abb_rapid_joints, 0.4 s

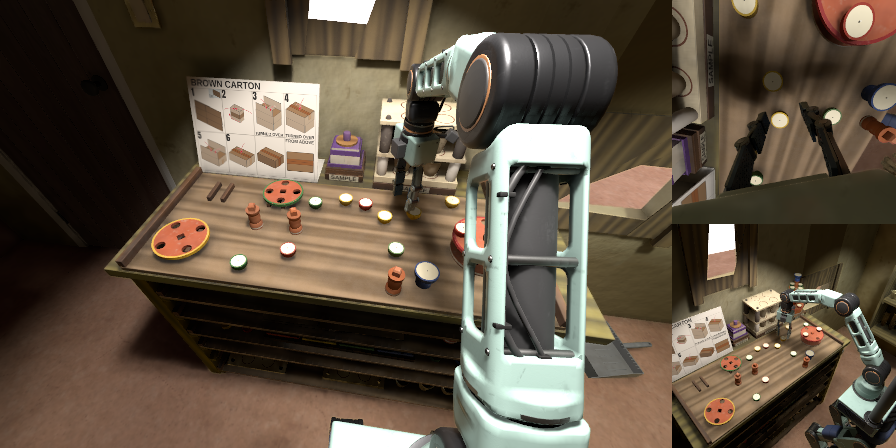R joints -5 38 1 75 -1 67 69, 611 50 117, -1 -1 -100, -90 -44 1, 56. Torso joints 267. Base. Head 8 45. Camera 1 146 605, 70 10 -71, 14 -99 0
MoveAbsJ [-4.5,38.1,1.0,75.1,-1.1,67.2,69.4], vmax, fine, tool0;
g_MoveTo 55.6;
Set_torso [266.5];
Set_base [0.0,0.0,0.0];
Set_head [7.8,45.0];

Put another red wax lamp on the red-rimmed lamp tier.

MoveAbsJ [-10.3,47.5,2.6,61.2,-2.1,71.1,70.0], vmax, fine, tool0;
Set_head [7.9,45.1];
